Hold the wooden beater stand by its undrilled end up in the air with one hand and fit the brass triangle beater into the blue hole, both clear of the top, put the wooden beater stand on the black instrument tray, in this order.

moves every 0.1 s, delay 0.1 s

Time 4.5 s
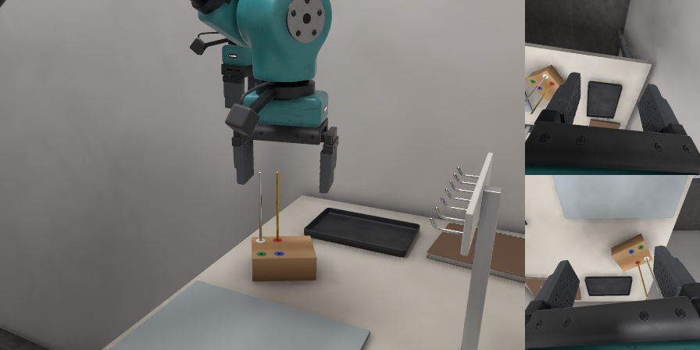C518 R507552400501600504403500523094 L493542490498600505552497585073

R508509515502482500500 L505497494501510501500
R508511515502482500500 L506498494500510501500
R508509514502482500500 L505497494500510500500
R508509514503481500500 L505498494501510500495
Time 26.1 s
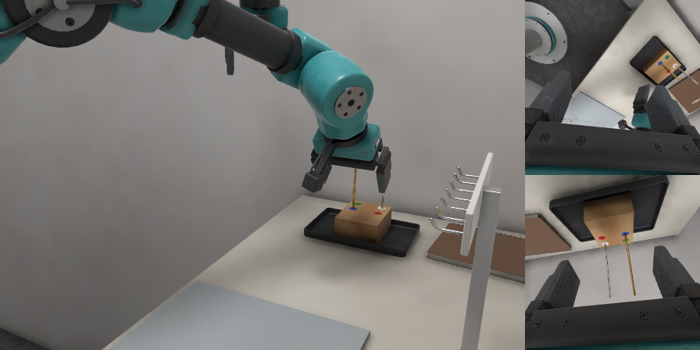C518 R538568451526584547412500548093 L499525478500599511600500500094

hold
hold
hold
hold
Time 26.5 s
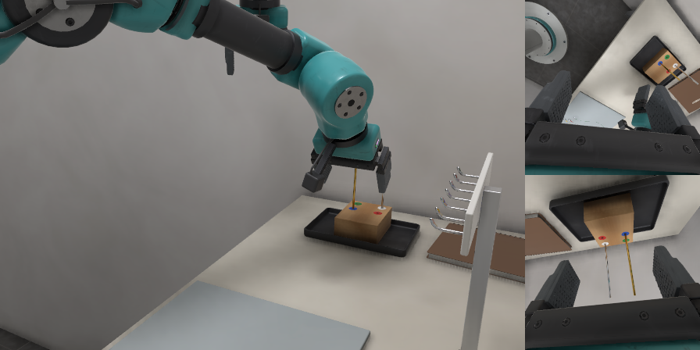C518 R538568451526584547412500548093 L499525478500599511600500500094

done
